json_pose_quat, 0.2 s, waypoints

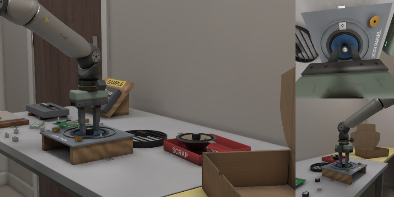R 435 27 73, 0 0 -100, -100 0 0, 37. Camera -320 -1270 408, 60 79 -16, 80 -60 0
{"arm": {"position": [0.435, 0.027, 0.073], "rotation": [0.000, -0.706, 0.709, 0.001], "gripper": 0.037}}

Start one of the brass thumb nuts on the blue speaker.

{"arm": {"position": [0.434, 0.027, 0.084], "rotation": [0.000, -0.704, 0.710, 0.001]}}
